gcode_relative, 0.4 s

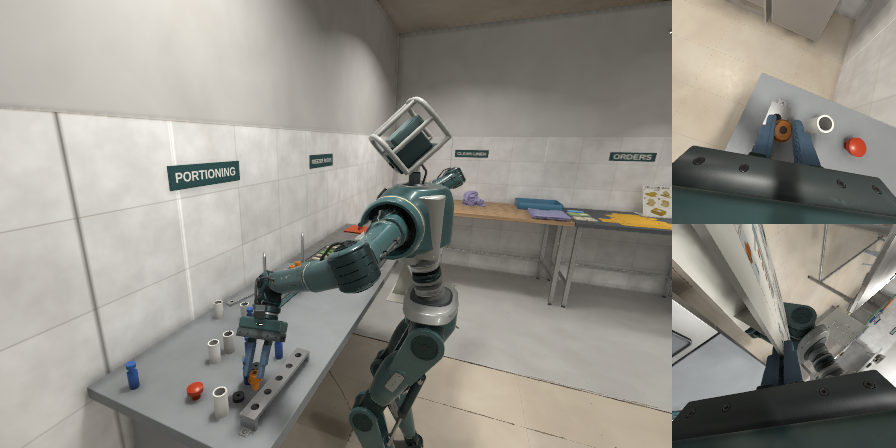R 108 -409 188, -40 61 -68, -87 -1 50, 2. L 279 563 112, -10 57 -82, 98 17 0, 23. Base. Camera -145 1074 638, 38 -89 -25, -92 -39 1

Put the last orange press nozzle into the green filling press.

T1 G91 G1 X0.0 Y0.0 Z0.0 A0.0 B0.0 C0.0 S0.3
T2 G91 G1 X47.1 Y-79.6 Z21.8 A0.0 B0.0 C-15.4 S18.3
